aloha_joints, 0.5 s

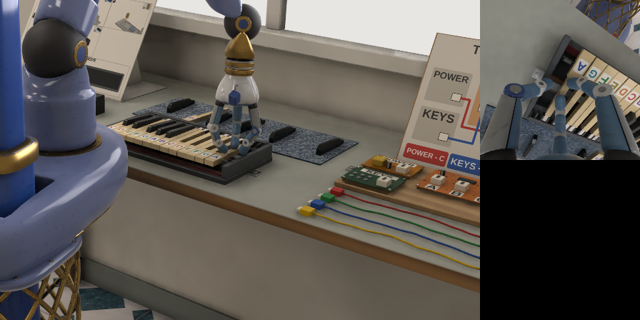R joints 0 36 -47 122 32 41 -143, 326 -250 55, -12 -2 -99, 26 97 -5, 25, tips 0 -22 146, 19 10 146, -16 10 144. Torso joints 516. Base. Camera -1141 -750 611, 89 29 -35, 33 -94 5
[0.006, 0.626, -0.825, 2.128, 0.551, 0.712, -2.501, 0.18, 0.000, -0.022, 0.146, 0.019, 0.010, 0.146, -0.016, 0.010, 0.144, 0.516, 0.000, 0.000, 0.000]

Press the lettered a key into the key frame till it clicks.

[-0.001, 0.626, -0.828, 2.133, 0.544, 0.710, -2.493, 0.24, 0.000, -0.022, 0.146, 0.019, 0.012, 0.147, -0.025, 0.015, 0.150, 0.515, 0.000, 0.000, 0.000]
